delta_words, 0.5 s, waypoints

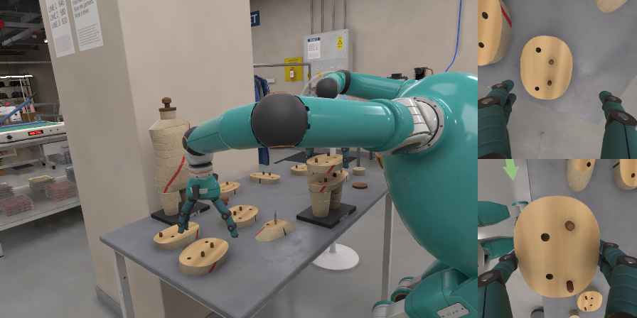R 272 285 1021, 0 100 0, -77 0 64, 108, tips 0 -63 146, 12 62 147, -12 62 147. L -108 373 761, 0 100 0, 93 0 -37, 126, tips 0 75 145, 12 -74 146, -12 -74 147. Base. Camera 1195, -2 24 97, 100 7 0

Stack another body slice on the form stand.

R right 1 up 1 away 1 tipaway 0 close 15t500517502i500485502m500484502 L right 1 up 1 away 1 tipaway 0t500500500i500500500m500500500 B505528449
